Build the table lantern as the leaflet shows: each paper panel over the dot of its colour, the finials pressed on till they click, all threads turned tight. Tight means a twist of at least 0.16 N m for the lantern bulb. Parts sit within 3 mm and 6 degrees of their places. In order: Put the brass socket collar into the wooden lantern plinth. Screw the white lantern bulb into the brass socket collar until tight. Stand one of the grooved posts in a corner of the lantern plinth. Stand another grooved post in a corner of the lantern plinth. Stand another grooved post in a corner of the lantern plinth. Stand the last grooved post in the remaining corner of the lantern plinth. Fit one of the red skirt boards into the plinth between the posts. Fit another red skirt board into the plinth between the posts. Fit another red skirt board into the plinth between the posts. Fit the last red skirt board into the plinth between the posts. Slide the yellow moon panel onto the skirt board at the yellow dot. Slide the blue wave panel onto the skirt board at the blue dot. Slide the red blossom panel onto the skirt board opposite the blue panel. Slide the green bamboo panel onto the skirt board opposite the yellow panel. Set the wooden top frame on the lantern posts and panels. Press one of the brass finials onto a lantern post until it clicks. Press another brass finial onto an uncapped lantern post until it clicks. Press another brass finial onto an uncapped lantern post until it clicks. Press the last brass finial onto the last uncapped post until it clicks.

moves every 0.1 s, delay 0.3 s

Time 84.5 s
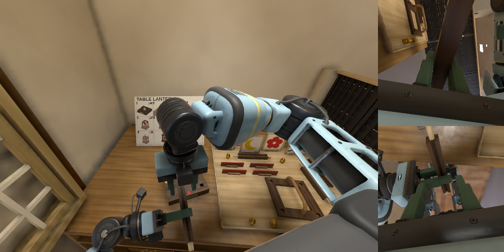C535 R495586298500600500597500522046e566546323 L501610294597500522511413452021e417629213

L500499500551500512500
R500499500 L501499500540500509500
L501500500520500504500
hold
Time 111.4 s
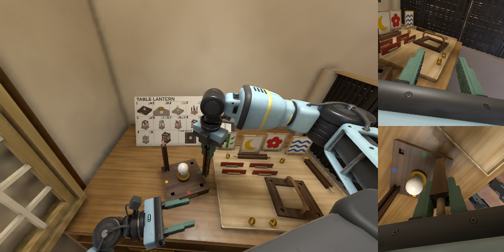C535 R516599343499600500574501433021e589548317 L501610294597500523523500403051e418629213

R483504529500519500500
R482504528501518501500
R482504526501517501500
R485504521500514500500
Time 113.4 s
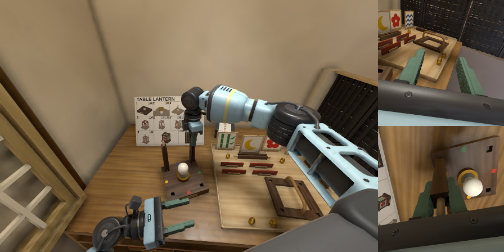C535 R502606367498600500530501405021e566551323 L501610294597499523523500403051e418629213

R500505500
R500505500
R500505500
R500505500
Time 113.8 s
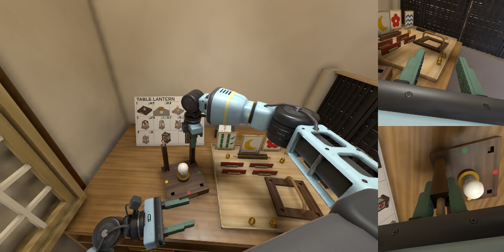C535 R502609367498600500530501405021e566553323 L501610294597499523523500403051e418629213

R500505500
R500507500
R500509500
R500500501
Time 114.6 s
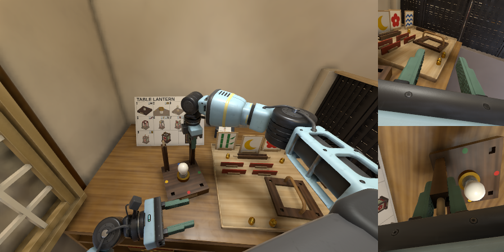C535 R502610367499600500530501405021e565554323 L501611294597499523523500403051e418629213

hold
R500500500500500500523
hold
hold
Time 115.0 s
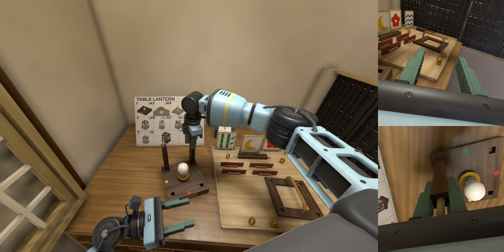C535 R502610367498600500530501405021e566554323 L501610294597499523523500403051e418629213

hold
hold
hold
hold
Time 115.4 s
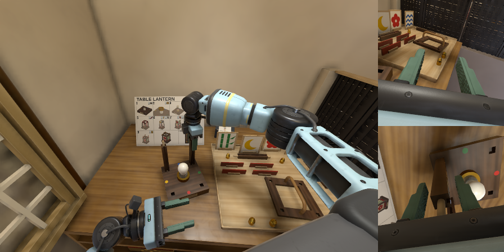C535 R502610367498600500530501405044e566554323 L501610294597499523523501403051e418629213

hold
hold
R500491500 L500500500486500497500
R500480500 L500500500472500493500
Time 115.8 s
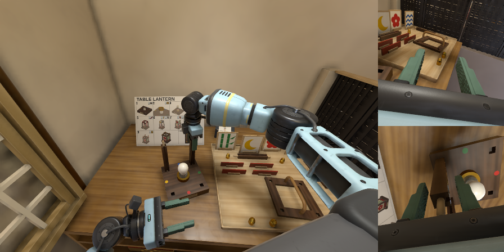C535 R502610367498600500530501405044e566554323 L501610294597499523523500403051e418629213

R500470500 L500500500466500492500
R503464500500499499500 L500500500466500492500
R513460498500497499500 L500500500466500492500
R525463497500494500497e522481497 L500500500466500492500
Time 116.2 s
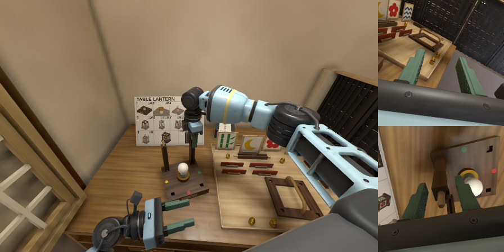C535 R502605367498600500530501405044e566552323 L501610294597499523522473406051e418629213

R539479496500491500500e536488494 L500500500466500492500e500500500
R549496494499489500500 L501500500466500492500
R553510493499489500500 L501501500466500492500
R552513493500489500500 L500500500466500492500
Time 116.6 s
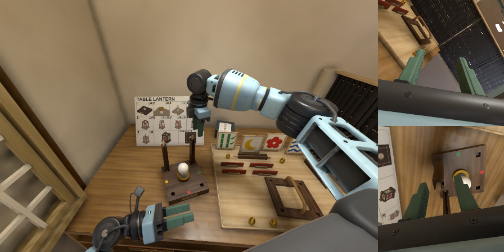C535 R510589366499600501537501407041e571545322 L501610295597499523516429432051e416628214

R551515493500488500500 L500500500466501492500
R551516493499488500497 L500500500469501492500
R552517494499488499500e538505479 L500500500480500495500
R552517494499489499500e536503477
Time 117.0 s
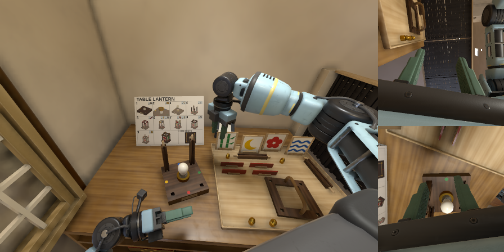C535 R532593363499600501552502415041e591546317 L501610294597500523505403476051e415628214

R551516493499489500500
R551516493500488500500
R551516493500488500500
R552516493500489500500
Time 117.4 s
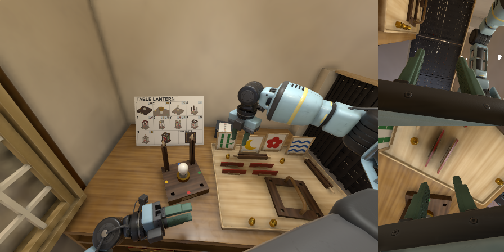C535 R554600360499600500566501425038e608549308 L501610294597499522499400500051e414628214

R552516493499489500500
R551516494499488500500
R551516494500488500500
R551516493500488500500
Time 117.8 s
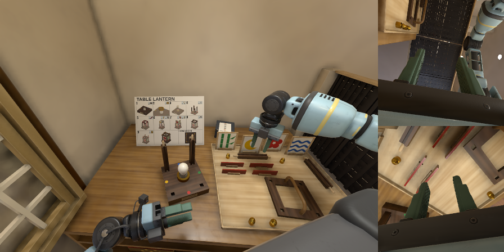C535 R577607357499600501578501438038e621551296 L501610294597499522499400499051e414628214

R551516493500489499500
R551515493500489499500
R551516493500488500500
R551516493499488500500
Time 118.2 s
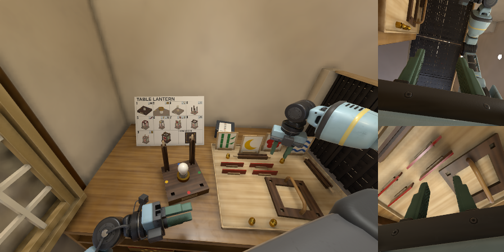C535 R599614354499600500588501453038e629552285 L501610294597499523499400499051e414628214

R552516493499488500500
R551516493500488500500
R551516493500489500500
R550516494500489500500
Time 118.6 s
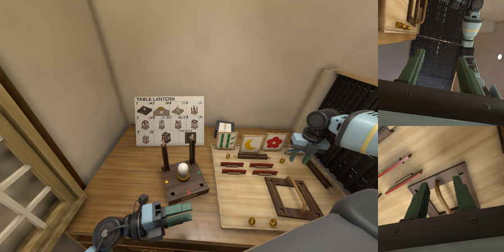C535 R621621352499600500595500469038e634552278 L501610294597499523499400499051e414628214

R548515494500489500500
R544513494500490500500
R534510495500492499500
R523508497501494499500
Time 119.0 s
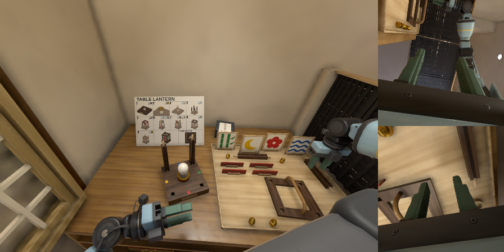C535 R643628349499600500599501485038e635552275 L501610294597499523499400499051e414628214

R512504499
R504501500500499500500
hold
hold
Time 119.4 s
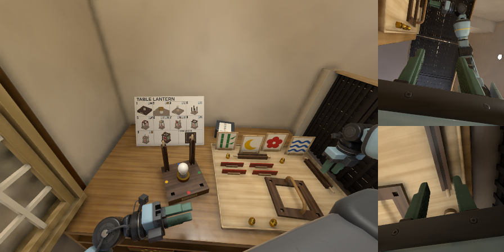C535 R657632347500600500600500496038e634554277 L501610294597499523499400499051e414628214

R500508505
R501516511
R500524512500501500500
R500526509
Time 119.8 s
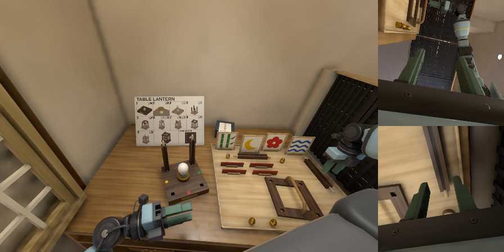C535 R657632347500600500600500496038e634554277 L501610294597499523499400499051e414628214

R500525505
R500521501
R500513500
hold
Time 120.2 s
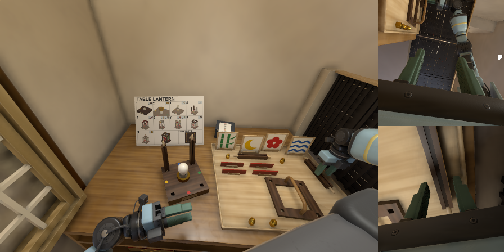C535 R657642351500600500600500495038e629560284 L501610294597499523499400499051e415628214

hold
R500499500500500500462
hold
hold
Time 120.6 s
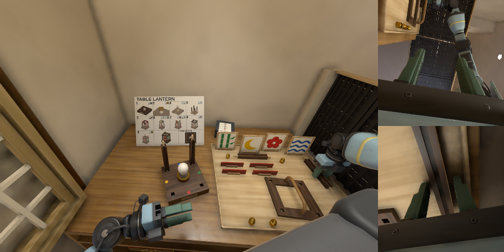C535 R657647352500600500600500495038e627563287 L501610294597499523499400499051e414628214

hold
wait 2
R500491500
R497482500
R488479499500497500500
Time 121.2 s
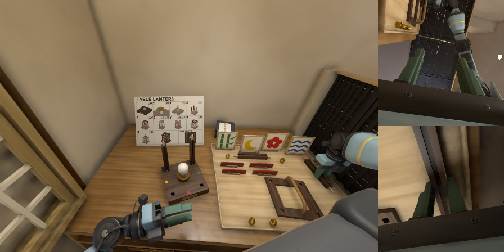C535 R657646352500600500600500495021e627563287 L501610294597499523499400499051e414628214

R477481497500492500500
R468482497500484500500
R462482496500478500500
R456482496499475500500
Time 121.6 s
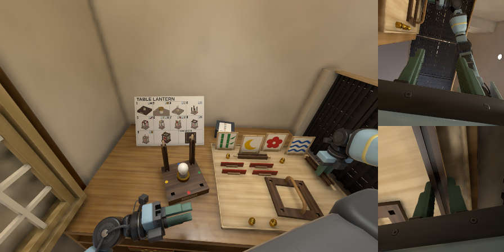C535 R655641351500600500600500497021e629559284 L501610294597499522499400499051e414628214

R452482495499475501500
R449482495500475501500
R449484494500474501500
R448486493499473501500
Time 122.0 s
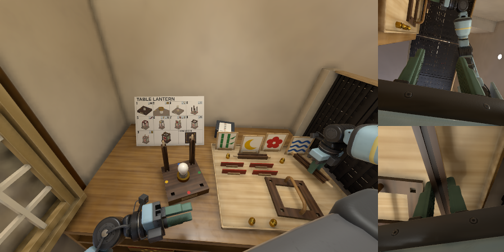C535 R639633350501600500597499526021e634554277 L501610294597499522499400499051e414628214

R448488492499472500500
R447489492500472500500
R447491492500471501500
R448492491499471501500
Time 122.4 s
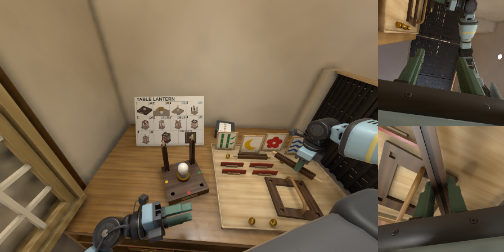C535 R617626347500600500579500561021e635552275 L501610294597499522499400499051e415628214

R450494490499471500500e492501515
R451495489500471500500
R452495489500471501500
R453496488499471501500
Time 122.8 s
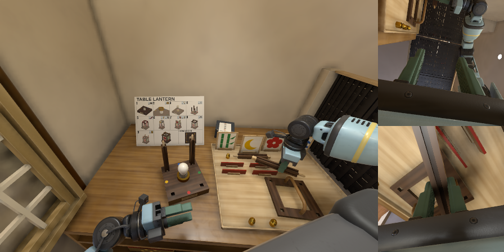C535 R594622343500600500546500589021e633554279 L501610294597499522499400499051e415628214

R454495488499471500500
R455495487500471500500
R457496486500471501500
R458496486499471501500
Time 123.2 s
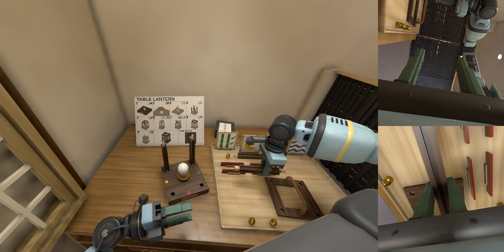C535 R573620338500600500504500600021e628555286 L501610294597499522499400499051e414628214

R459495486499471500500e479502523
R460495485500471500500
R462496484500471500500
R463496483499471501500
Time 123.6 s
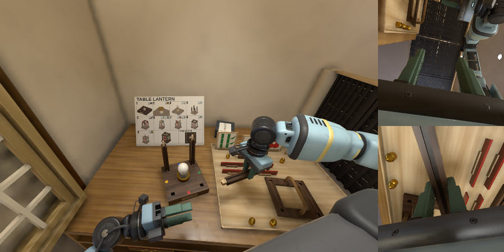C535 R554618332500600500461500592021e621557295 L501610294597499523499400499051e414628214

R464495483499471501500
R466495483500471500500
R467496482500471500500
R468496481500471500500e472499517
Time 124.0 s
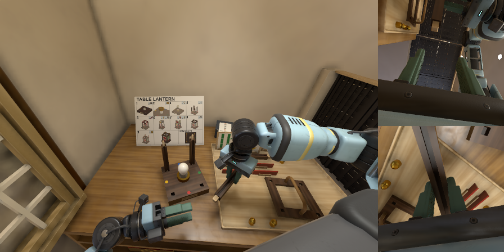C535 R537616325500600500425500566021e611559305 L501610294597499523499400499051e415628214

R469495481500471500500e471498516
R469495481499471501500e470499514
R471496481499471501500
R475497483500475500500
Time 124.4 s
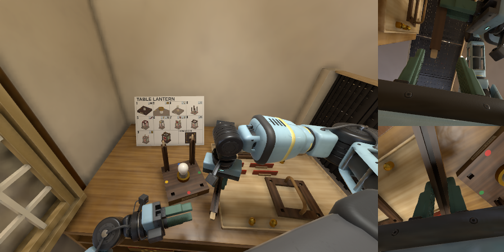C535 R523614317500600500404500528021e599559312 L501610294597499523499400499051e415628214

R481497486500481500500
R490498492500489500500
R497499497
L500500500
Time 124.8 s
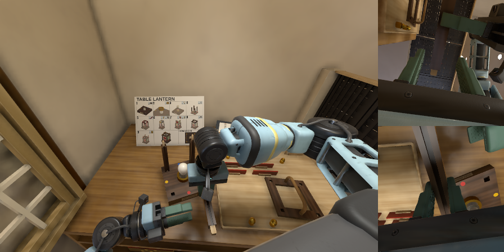C535 R511612309500600500401500486021e587559318 L501610294597499523499400499051e415628214

hold
R499500500
R493500499
R486500497
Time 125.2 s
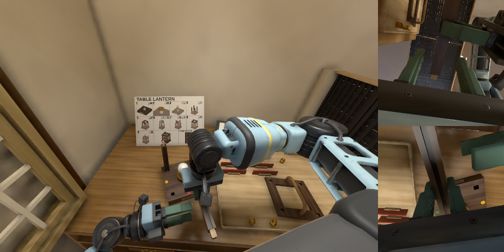C535 R508612307500600500403500477021e583559319 L501610294597499523499400499051e414628214

R479499495
R475499494501501500500
R477499495
R482499496
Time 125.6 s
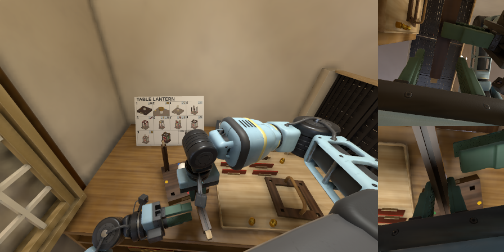C535 R504612306500600500403500477021e580559320 L501610294597499523499400499051e414628214

R490499498500500501500
hold
hold
L500500500500500500460
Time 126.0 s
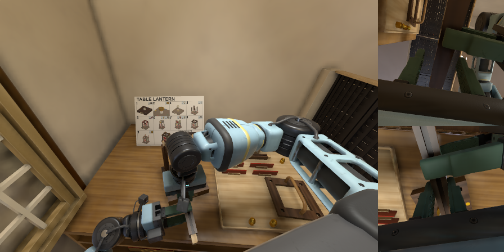C535 R495611304500600501403501477021e570560322 L501610294597499523499400499051e415628214

L500500500500500500460
L500500500500500500460
L500500500500500500468
hold
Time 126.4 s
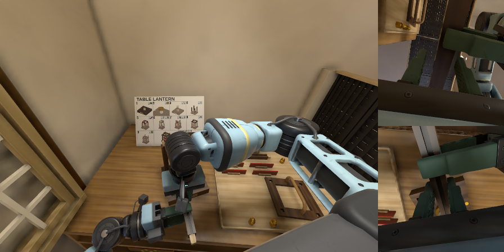C535 R495611304500600501403500477021e569560322 L501610294597499523499400499039e414628214

hold
hold
hold
R500500500500500500525
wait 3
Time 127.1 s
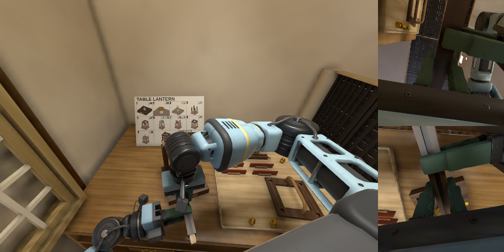C535 R495611304500600501403500477021e569560322 L501610294597499522499400499021e414628214

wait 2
R500495500
R500487500
R500478500
R501473499
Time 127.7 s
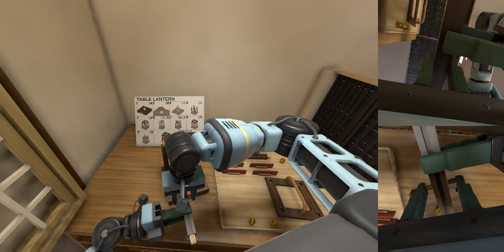C535 R495611304500600501403500477046e569560322 L501610294597499523499400499021e414628214

R502475497500503500500
R502480497500509500500e499486501
R502486497500515499500e499488500
R502488497500520500500e499491500
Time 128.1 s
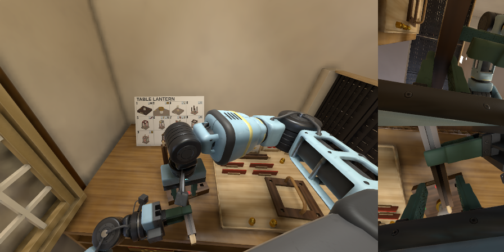C535 R495603304499600501403500477046e569556322 L501610294597499523499400499021e414628214

R501488496500523500500
R502488495500524500500
R503485495500524500500
R503486495500524500500
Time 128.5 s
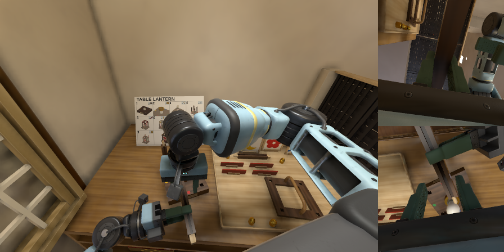C535 R496596303500600501400500498046e569551323 L501610294597499523499400499021e414628214

R503486495500525500500
R503485494500525500500
R503485495500524500500
R503485495500524500500
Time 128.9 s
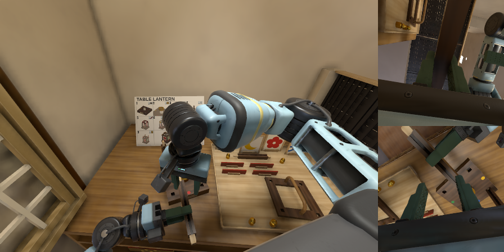C535 R497590301500600501406500534046e569548323 L501610294597499522499400499021e414628214

R503485494500525500500e500485499 L500500500511500503500
R503485494500525500500e500484498 L500500500532500508500
R503486495500524500500e500486498 L500499500546500511500
R503485495500524500500 L500500500550500512500
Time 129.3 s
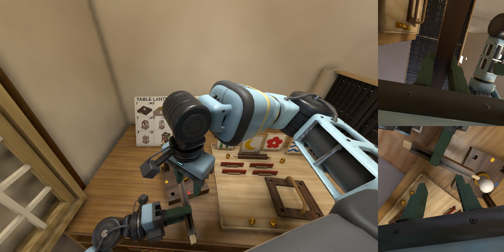C535 R498584298501600501424500565046e569543322 L501610294597499523499400499021e414628214

R503486495500524500500 L500501500551500512500
R502485495500524500500 L500500500552500512500
R502489496500518500500 L500500500551500512500
R501495498500509500500 L500500500551500512500
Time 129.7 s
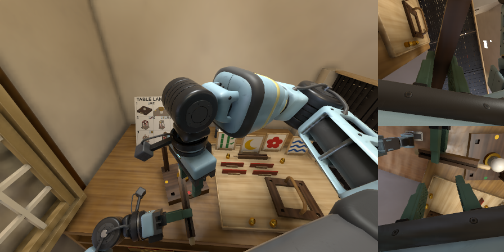C535 R499577296501600500453500588046e570537322 L501610294597500522513418444021e415628214

L501500500540500509500
L501500500519500504500
L500500500505500501500
hold
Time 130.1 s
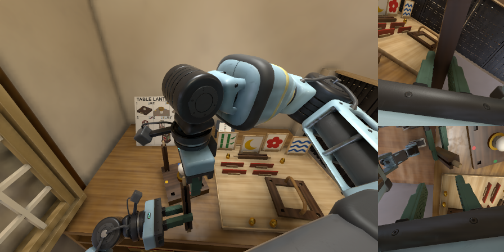C535 R500573294501600500477500597046e570533321 L501610294597500522522483404021e416628214

hold
R498507500
R495516499
R493525499500500501500
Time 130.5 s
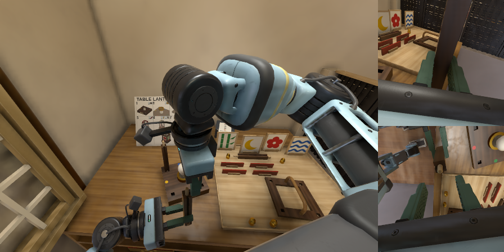C535 R500573294501600500477500597046e570533321 L501610294597500522522501403021e417628213

R493530499500500502500
R495531499
R497530499
R499525500
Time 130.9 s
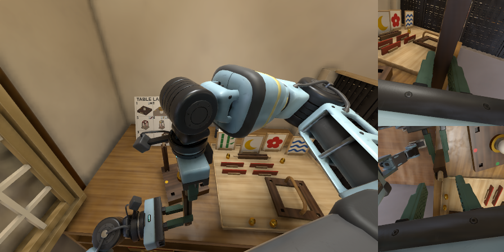C535 R498579294501600500477500597046e569536322 L501610294597500522522500403021e417628213

R500519500
R500511500
hold
hold
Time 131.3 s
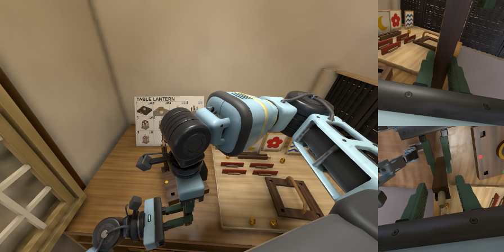C535 R497591294500600500477500597046e568544322 L501610294597500522522500403021e417628213

R500500500500499500460
R500500500500499500460
R500500500500500500460
R500500500500500500468
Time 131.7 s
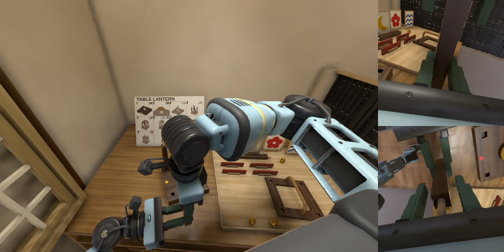C535 R497594294500600500477500597046e568546323 L501610294597500522522501403021e417628213

hold
hold
hold
hold
L500499500500500500531
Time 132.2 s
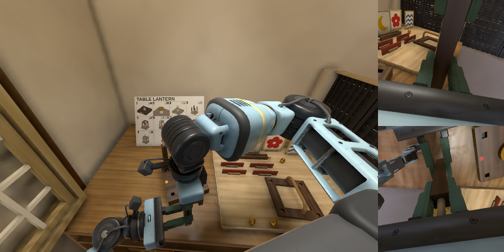C535 R497594294500600500477500597022e568546322 L501610294597500523523501403021e417628213

hold
L500500500
hold
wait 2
R505499501
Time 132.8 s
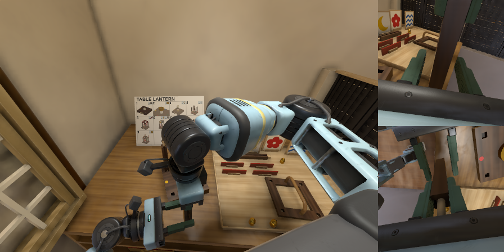C535 R497594294500600500477500597022e568546322 L501610294597500523523501403052e417628213

R513499503e517497497
R522500506e527497495
R528500509
R526502512499496500500
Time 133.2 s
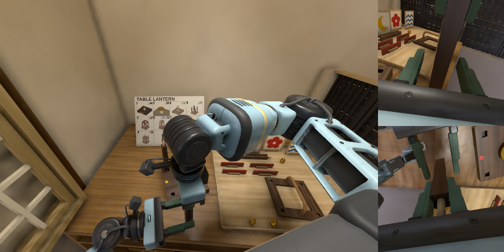C535 R498594294500600500476500597022e569546322 L501610294597500523523501403052e417628213

R516501517500488500500
R506502521500481500500
R499503525500477500500
R496503526500475500500
